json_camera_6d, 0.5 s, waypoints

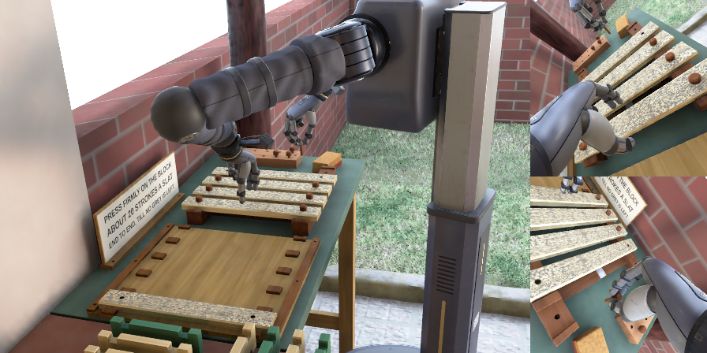R 106 -104 1712, 5 92 40, -98 13 -16, 6, tips 16 35 124, 24 52 124, 7 60 125, -9 41 58, -21 41 53. L -45 37 1464, 5 92 39, -29 39 -87, 61, tips 15 -9 124, 24 -85 126, 7 -84 125, -10 -40 66, -22 -39 59. Base. Camera 691, -5 -92 -39
{"right": {"position": [0.106, -0.104, 1.712], "rotation": [0.198, 0.379, -0.904, -0.979, 0.127, -0.162], "gripper": 0.006, "thumb": [0.016, 0.035, 0.124], "index": [0.024, 0.052, 0.124], "middle": [0.007, 0.060, 0.125], "ring": [-0.009, 0.041, 0.058], "little": [-0.021, 0.041, 0.053]}, "left": {"position": [-0.045, 0.037, 1.464], "rotation": [0.955, 0.071, -0.286, -0.291, 0.390, -0.873], "gripper": 0.061, "thumb": [0.015, -0.009, 0.124], "index": [0.024, -0.085, 0.126], "middle": [0.007, -0.084, 0.125], "ring": [-0.010, -0.040, 0.066], "little": [-0.022, -0.039, 0.059]}, "base": [0.000, 0.000, 0.000]}

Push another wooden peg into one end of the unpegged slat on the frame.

{"right": {"position": [0.141, -0.074, 1.631], "rotation": [0.501, 0.313, -0.807, -0.864, 0.242, -0.442], "gripper": 0.000, "thumb": [0.017, 0.053, 0.117], "index": [0.021, 0.046, 0.122], "middle": [0.005, 0.047, 0.119], "ring": [-0.010, 0.042, 0.057], "little": [-0.021, 0.042, 0.051]}, "left": {"position": [-0.081, 0.087, 1.358], "rotation": [0.955, 0.068, -0.288, -0.292, 0.386, -0.875], "gripper": 0.061, "thumb": [0.015, -0.008, 0.124], "index": [0.024, -0.084, 0.126], "middle": [0.007, -0.084, 0.125], "ring": [-0.010, -0.040, 0.066], "little": [-0.021, -0.039, 0.058]}, "base": [0.000, 0.000, 0.000]}
